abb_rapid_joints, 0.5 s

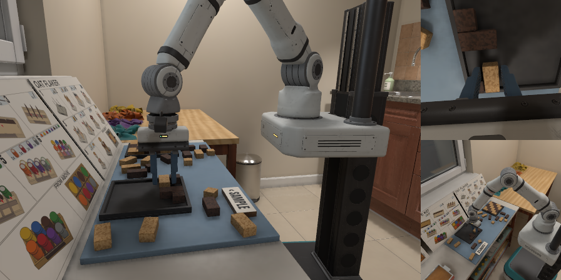R joints -37 46 100 0 34 -61, 500 335 40, 1 0 -100, 99 15 1, 32. Torso joints 488. Camera 432 945 278, -6 -97 -23, -100 6 1
MoveAbsJ [-37.3,45.9,100.2,-0.2,33.5,-61.0], vmax, fine, tool0;
g_MoveTo 32.1;
Set_torso [488.2];

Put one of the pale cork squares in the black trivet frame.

MoveAbsJ [-37.0,42.8,101.5,-0.2,35.3,-61.3], vmax, fine, tool0;
g_MoveTo 31.3;
